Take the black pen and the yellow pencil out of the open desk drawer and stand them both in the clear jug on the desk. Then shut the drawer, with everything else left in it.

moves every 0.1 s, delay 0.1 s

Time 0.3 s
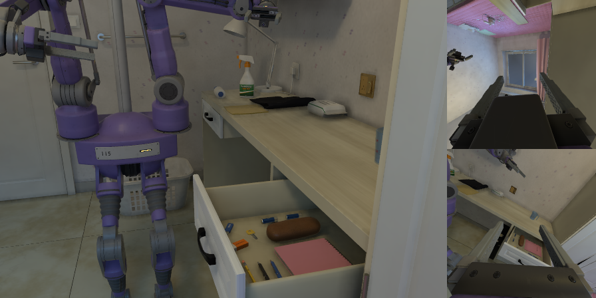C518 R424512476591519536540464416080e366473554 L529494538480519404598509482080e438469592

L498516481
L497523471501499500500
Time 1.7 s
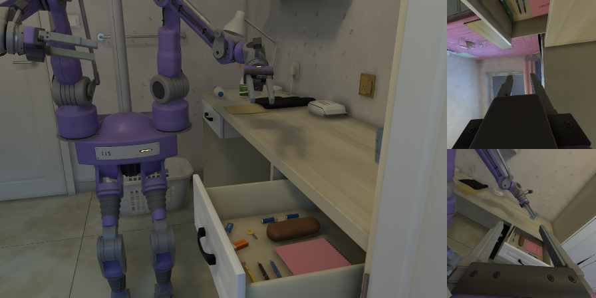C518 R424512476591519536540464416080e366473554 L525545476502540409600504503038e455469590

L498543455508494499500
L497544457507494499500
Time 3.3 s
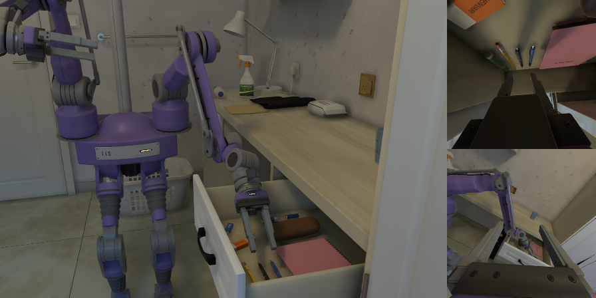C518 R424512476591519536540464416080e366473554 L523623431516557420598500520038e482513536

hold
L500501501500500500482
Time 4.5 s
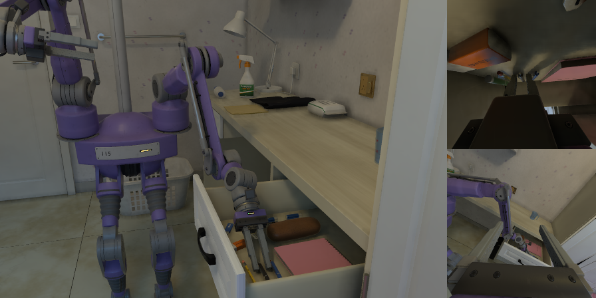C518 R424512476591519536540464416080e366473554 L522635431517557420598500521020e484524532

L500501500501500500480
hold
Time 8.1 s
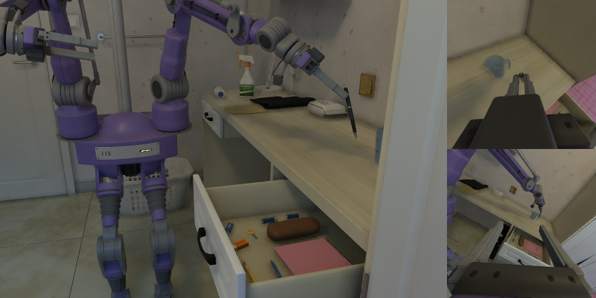C518 R424512476591519536540464416080e366473554 L578541476570560462467481408011e468475574

L540483532510504495500
L535488527
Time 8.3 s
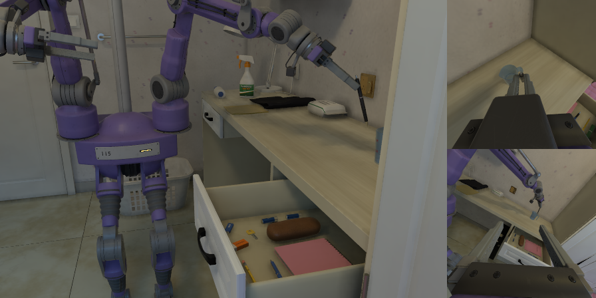C518 R424512476591519536540464416080e366473554 L587536484572560467461496408011e469475575

L526496518
L517503510
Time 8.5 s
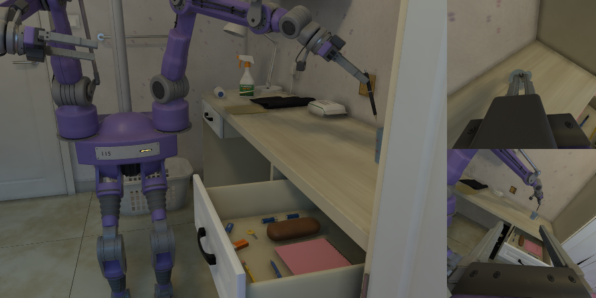C518 R424512476591519536540464416080e366473554 L596533491573560468460499408011e472475576

L508503504
L503501502
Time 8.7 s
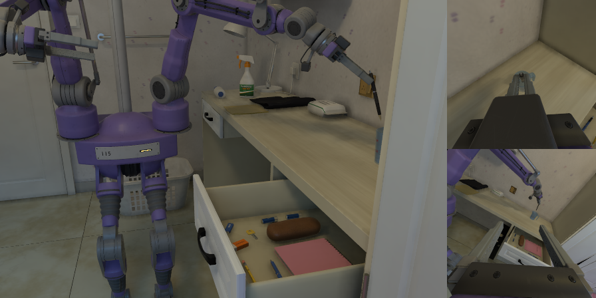C518 R424512476591519536540464416080e366473554 L599534492573560468460499408011e473476576

hold
hold
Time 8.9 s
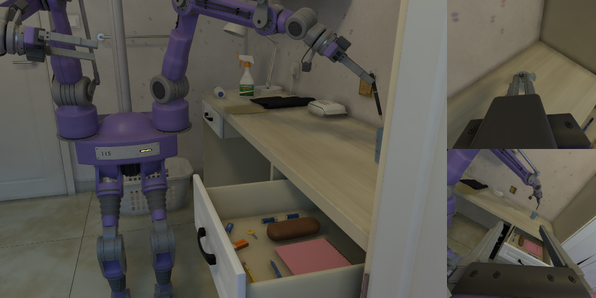C518 R424512476591519536540464416080e366473554 L600534493573560468460499408011e474476576

L502508498
L505518497
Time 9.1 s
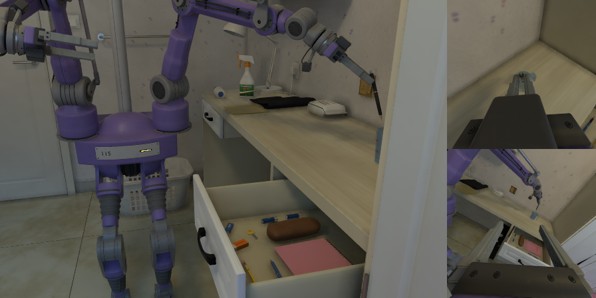C518 R424512476591519536540464416080e366473554 L600535493573560468460499408011e474476576

L508528496
L511536495
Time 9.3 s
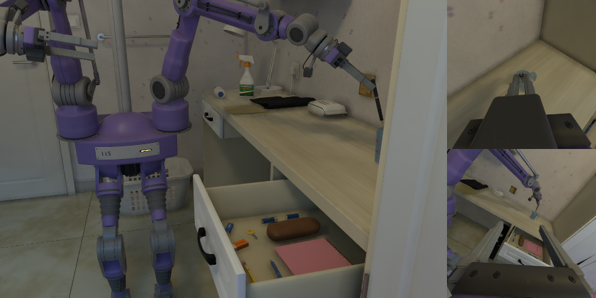C518 R424512476591519536540464416080e366473554 L601540492573560468460499408011e475477574

L512540495
L511539495
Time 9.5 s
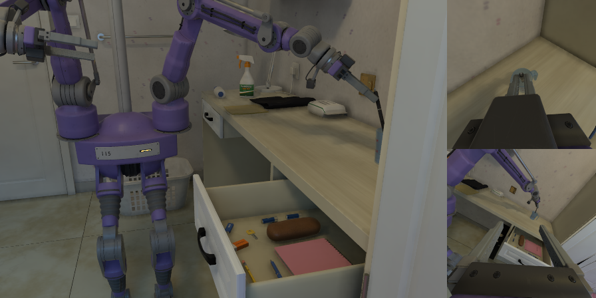C518 R424512476591519536540464416080e366473554 L604548491573560468460499408011e478480572

L509531496
L506523497
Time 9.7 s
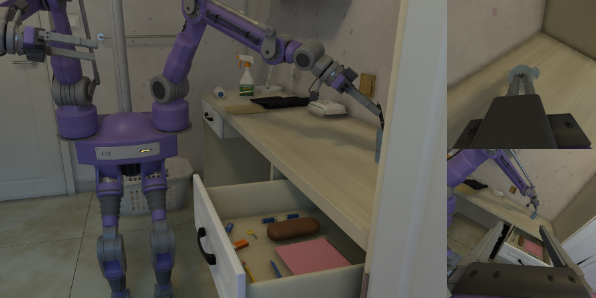C518 R424512476591519536540464416080e366473554 L606556489573560468460499408011e482483569

L504516499
L503511499501500500520
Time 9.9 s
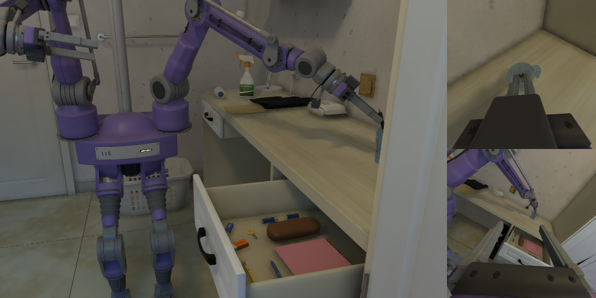C518 R424512476591519536540464416080e366473554 L607561489573560468460499408011e485485567

L502506499
hold
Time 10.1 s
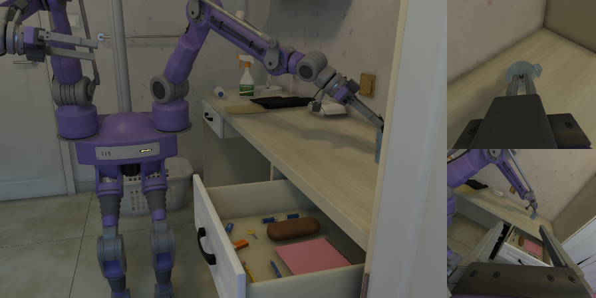C518 R424512476591519536540464416080e366473554 L608563489573560468460500408022e486486566

hold
hold
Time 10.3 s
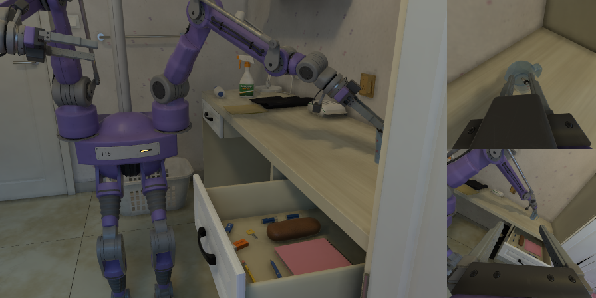C518 R424512476591519536540464416080e366473554 L608563489573560468460500408031e486486566

hold
L499492500
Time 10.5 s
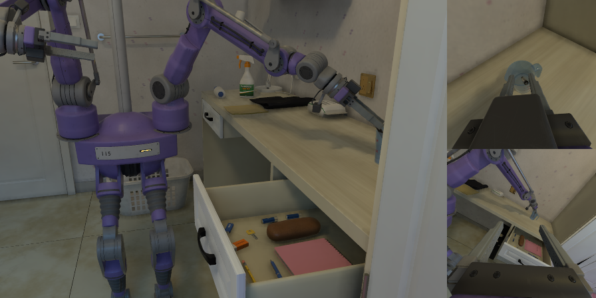C518 R424512476591519536540464416080e366473554 L608563489573560468460500408031e486486566

L497483499
L491477495
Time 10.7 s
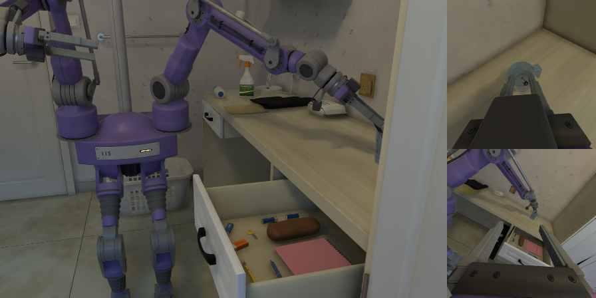C518 R424512476591519536540464416080e366473554 L608561489573560468460500408031e486486566

L482476490499500500500
L467483481494498502500
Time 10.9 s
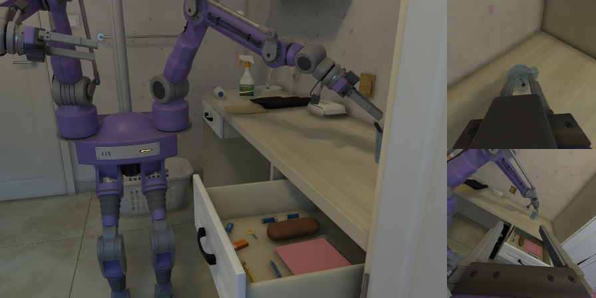C518 R424512476591519536540464416080e366473554 L605555487573560468460500408031e484484567

L455491474488495506500
L452500472481492510500
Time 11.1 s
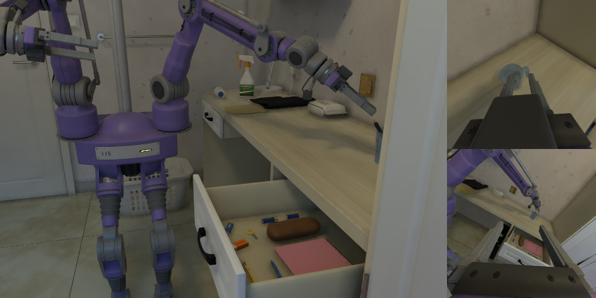C518 R424512476591519536541464416080e366473554 L597552482572560466462493408031e480482568

L455507473475490514490
L460511476473488518500
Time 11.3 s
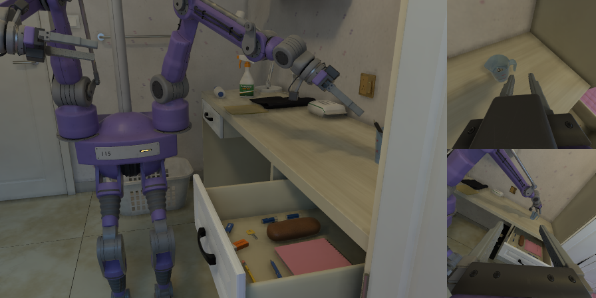C518 R424512476591519536541464416080e366473554 L586553476570560461470475408031e475480569

L463512478473487520500
L464513479474487520500
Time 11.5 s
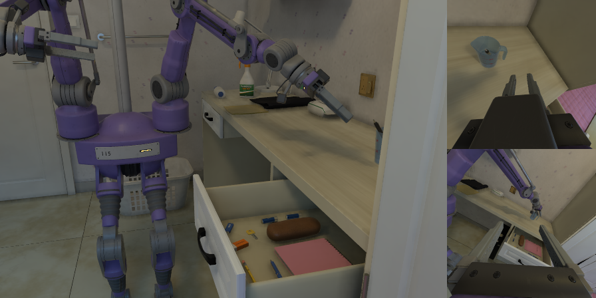C518 R424512476591519536541464416080e366473554 L580555473566561457480459411024e473478570

L465513479475488521500
L465514480476487523500
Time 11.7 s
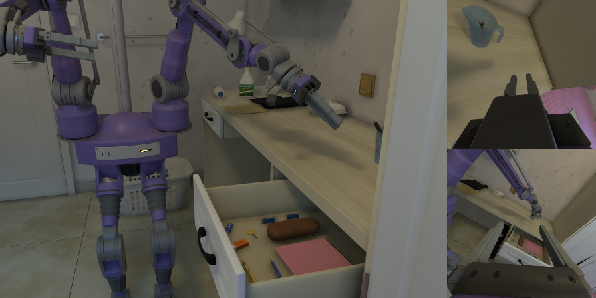C518 R424512476591519536540464416080e366473554 L570558467560562449501436423021e471478570

L465515480477487525500
L465515480479487525500
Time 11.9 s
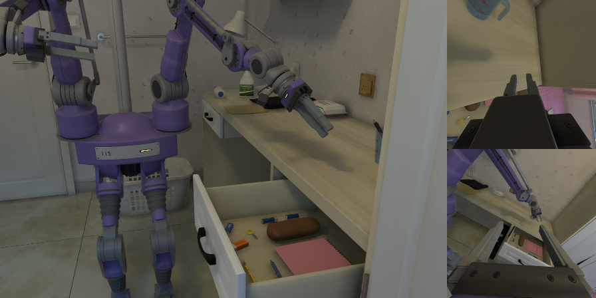C518 R424512476591519536540464416080e366473554 L562561462554562444521425437021e470478569

L465515479480487526500
L465517480481487527500
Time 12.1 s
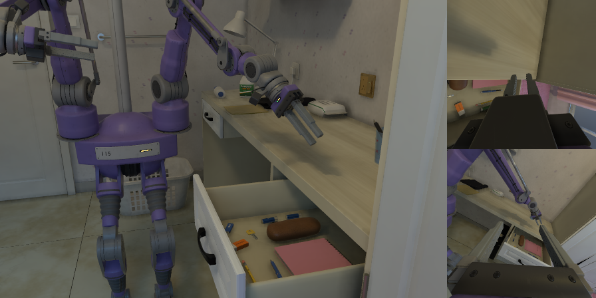C518 R424512476591519536540464416080e366473554 L554564458548563439541422452021e469478569

L465518481483487528500
L466519481485486529500
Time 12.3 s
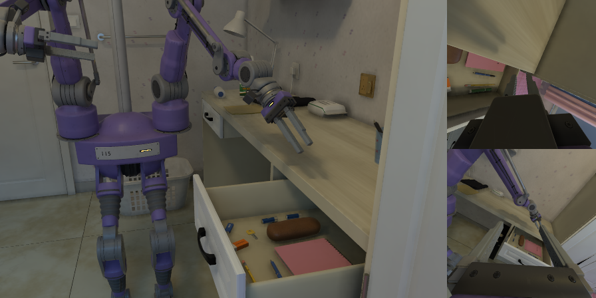C518 R424512476591519536540464416080e366473554 L547568454542563435561427468021e469479567

L467521481486486529500
L469524482487486530500
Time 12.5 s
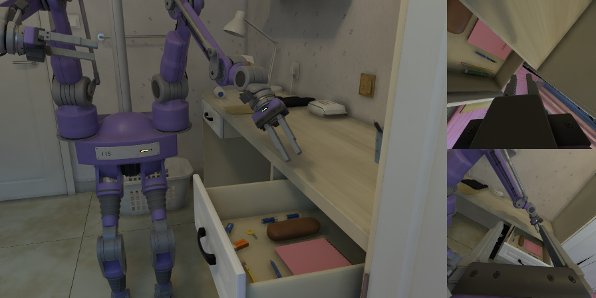C518 R424512476591519536540464416080e366473554 L539573449535564432578440483021e469480565

L469526483489486531500
L469532482491486531500
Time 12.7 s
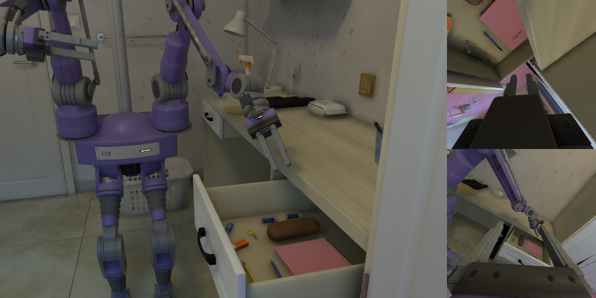C518 R424512476591519536540464416080e366473554 L532578446527565429591459498021e470481562

L468538481492487529500
L469546481495490522500
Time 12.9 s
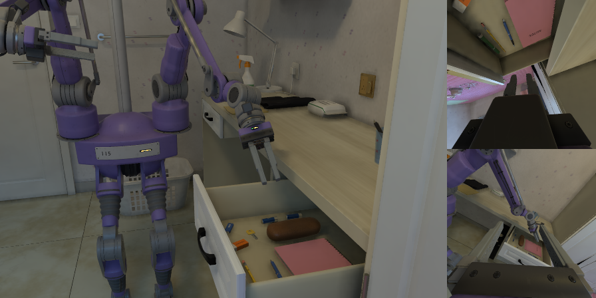C518 R424512476591519536540464416080e366473554 L525586442520566427598481510021e471484558

L473552483497494514500
L480553487499497507500
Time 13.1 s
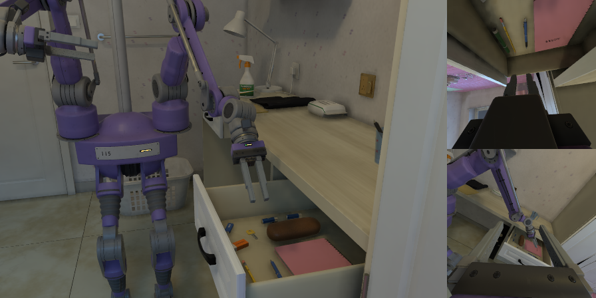C518 R424512476591519536540464416080e366473554 L519596437515566426598496517021e473490552

L486551490
L492543493
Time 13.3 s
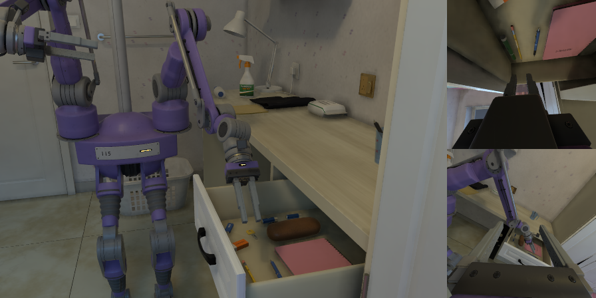C518 R424512476591520536540464416080e366473554 L515608435514565426598500519021e475497545

L495535496
L498527498
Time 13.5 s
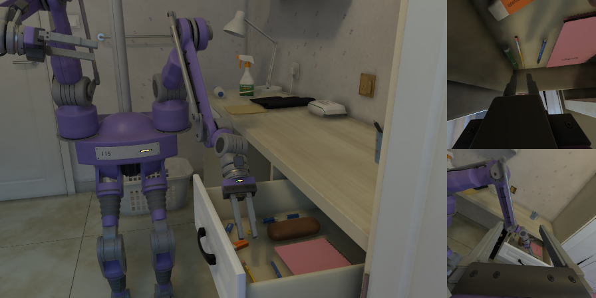C518 R424512476591520536540464416080e366473554 L513617433514565426598500519021e476503540

L500520499
L500511499
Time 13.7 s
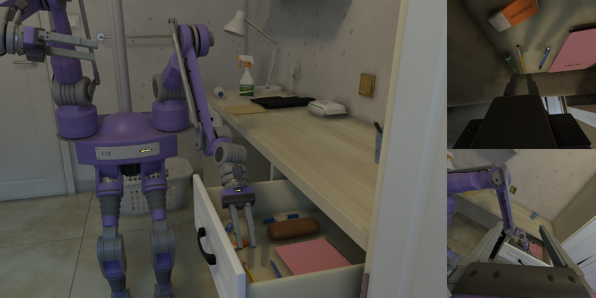C518 R424512476591519536540464416080e366473554 L513622433514565426598500519021e477508537

L500503500
hold
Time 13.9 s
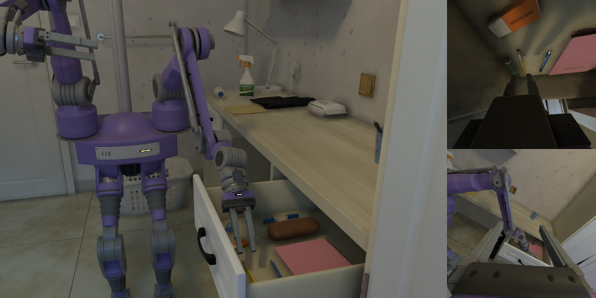C518 R424512476591519536540464416080e366473554 L513624433514566426598500519021e477510536

hold
L501508500
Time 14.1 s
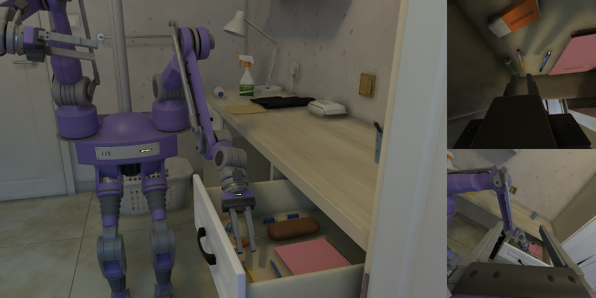C518 R424512476591519536540464416080e366473554 L513624433514566426598500518021e477510536

L501516500
L500520499
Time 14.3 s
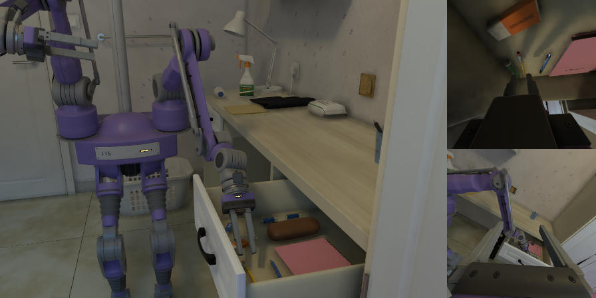C518 R424512476591519536540464416080e366473554 L513625433514566426598500518021e478511536

L500521499
L500517500
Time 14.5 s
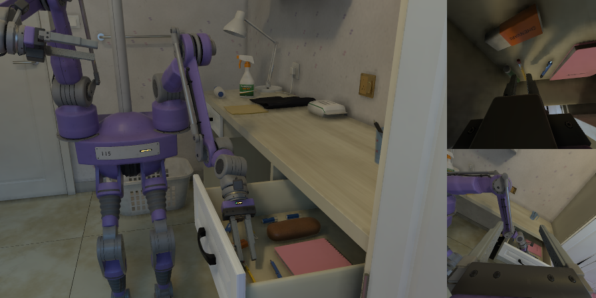C518 R424512476591519536540464416080e366473554 L513631433514566426598500518021e478515534

L500511500
L500506500
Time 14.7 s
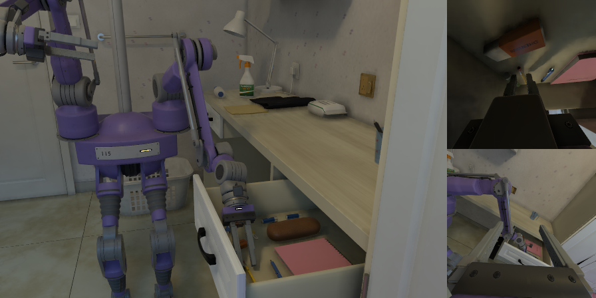C518 R424512476591519536540464416080e366473554 L513634433514566426598500518021e479518533

hold
hold
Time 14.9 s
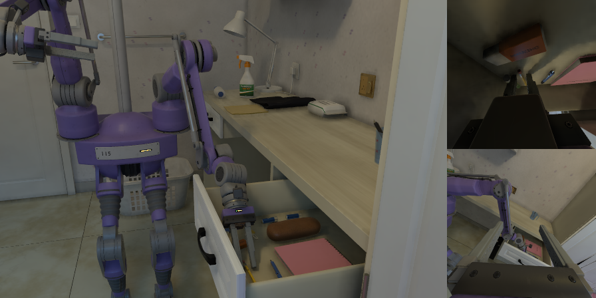C518 R424512476591519536540464416080e366473554 L513635433514566426598500518021e479519532

L500500500500500500480
hold
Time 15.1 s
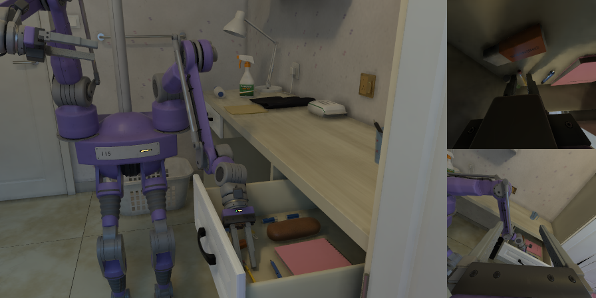C518 R424512476591519536540464416080e366473554 L513635433514566426598500518021e479519532

hold
hold
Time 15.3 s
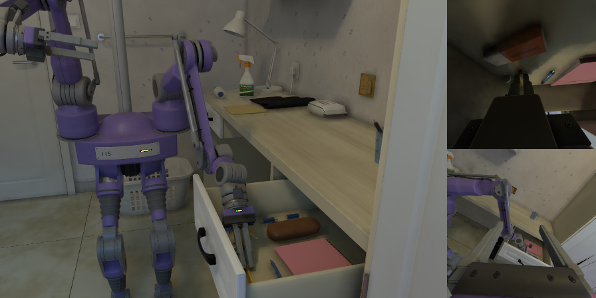C518 R424512476591519536540464416080e366473554 L513635433514566426598500518007e479519532

hold
hold
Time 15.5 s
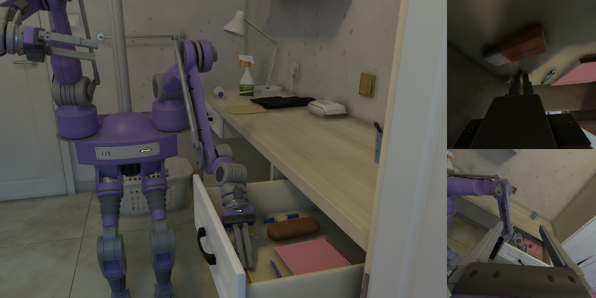C518 R424512476591519536540464416080e366473554 L513635433514566426598500518006e479519532

L501492500
L501483500
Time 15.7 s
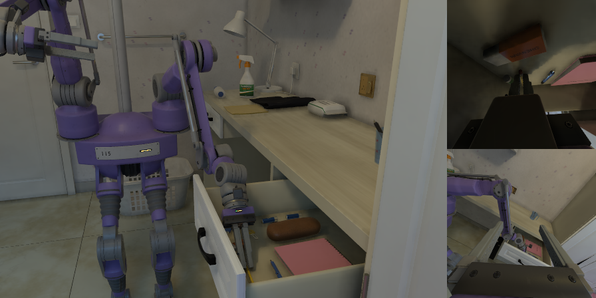C518 R424512476591519536540464416080e366473554 L513635433514566426598500518006e479519532

L501475501
L502468500
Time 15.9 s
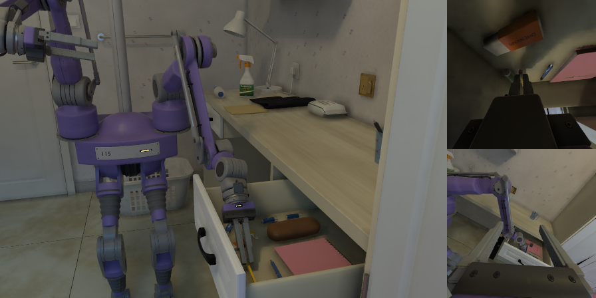C518 R424512476591519536540464416080e366473554 L513630433514566426598500518006e479516533

L503457501500500499500
L504447502500501498500
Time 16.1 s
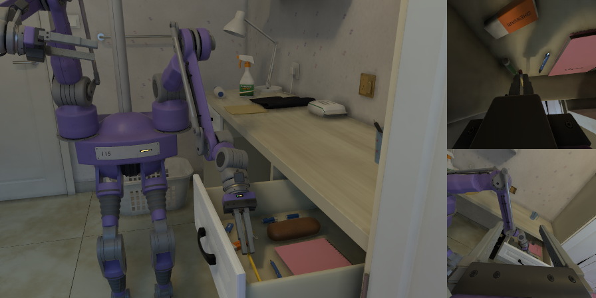C518 R424512476591519536541464416080e366473554 L514623433514566426598500518006e478511536

L507441504500503492500
L510440506501506486500
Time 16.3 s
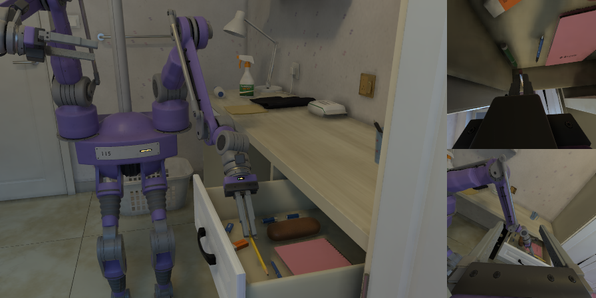C518 R424512476591519536541464416080e366473554 L515610433515566426598497517006e476502541

L513442508504510478500
L517446511506513472500
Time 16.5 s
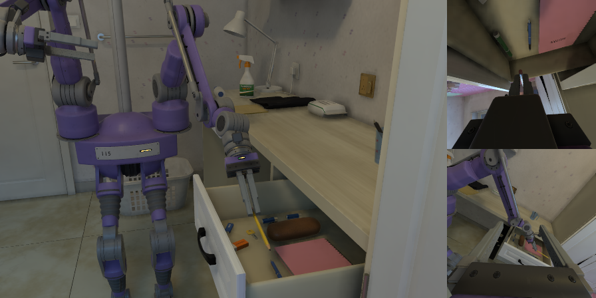C518 R424512476591519536541464416080e366473554 L518597435519565427598484511006e473494547

L519451513507513470500
L520455514509513469500
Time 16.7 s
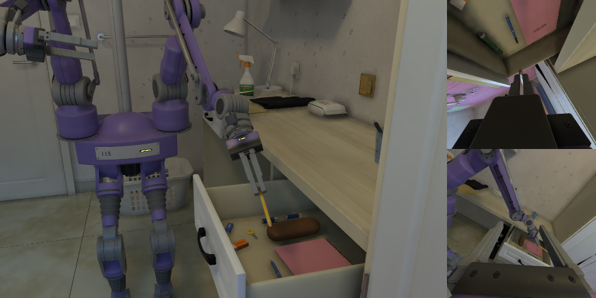C518 R424512476591519536541464416080e366473554 L521585438526564428593462500006e470487554

L523458515511513469500
L525460518513513470500
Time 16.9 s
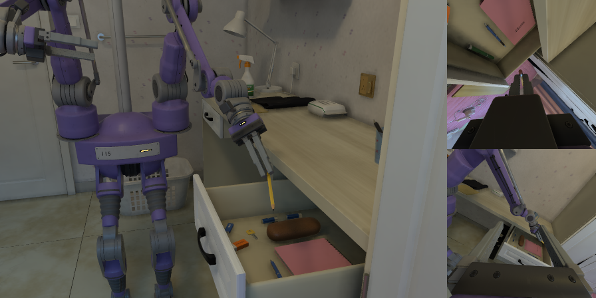C518 R424512476591519536541464416080e366473554 L525578440532563429584447491006e468482560

L527462520514512471500
L528464521515512471500
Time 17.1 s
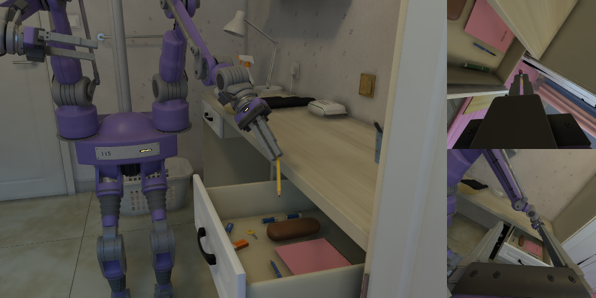C518 R424512476591519536541464416080e366473554 L532567445541561432564428473006e466479565

L529466523517512471500
L531469524519511472500
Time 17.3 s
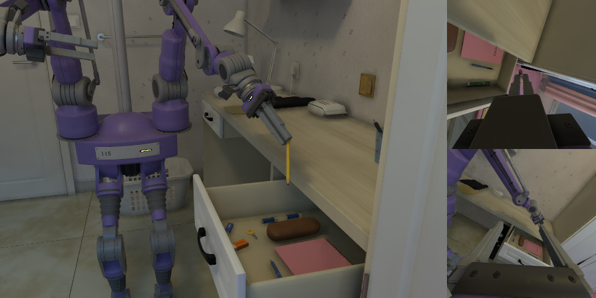C518 R424512476591519536540464416080e366473554 L538559450548559435544420459006e464476569

L532471525520511474500
L534473527521510475500
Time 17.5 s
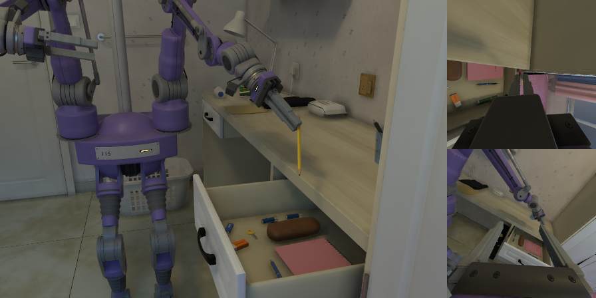C518 R424512476591519536540464416080e366473554 L545552455555558440523420444006e463475573

L534475528522510475500
L534476528524510476500
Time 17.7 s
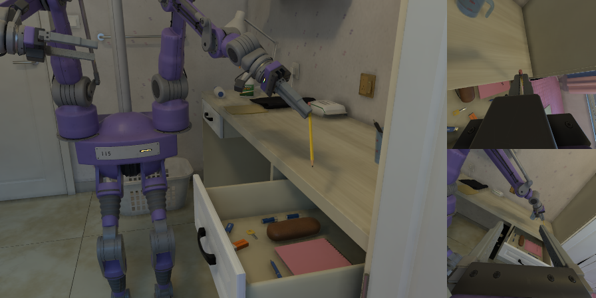C518 R424512476591519536540464416080e366473554 L552546461561557444503428431006e462473576

L534476528525510478500
L534477528526509479500
